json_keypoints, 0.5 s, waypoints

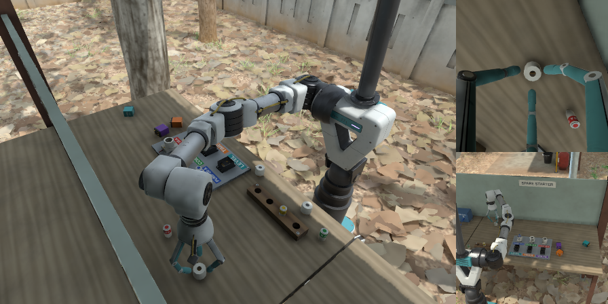R 730 40 65, 0 0 -100, 43 -90 0, 46, tips 0 -29 200, 26 15 200, -25 14 199. Base. Camera 897 378 775, -46 -60 -65, -80 60 1
{"arm": {"points": [729.7, 39.7, 185.1, 716.2, 69.6, 65.0, 744.5, 10.0, 65.1], "thumb": [0.0, -29.3, 199.5], "index": [25.9, 14.8, 199.5], "middle": [-25.2, 14.4, 199.3]}, "base": [0.0, 0.0, 0.000]}

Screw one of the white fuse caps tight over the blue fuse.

{"arm": {"points": [730.1, 38.4, 151.6, 716.5, 68.2, 31.5, 744.8, 8.7, 31.6], "thumb": [0.0, -29.2, 199.5], "index": [26.1, 15.1, 199.5], "middle": [-25.1, 14.5, 199.3]}, "base": [0.0, 0.2, 0.000]}
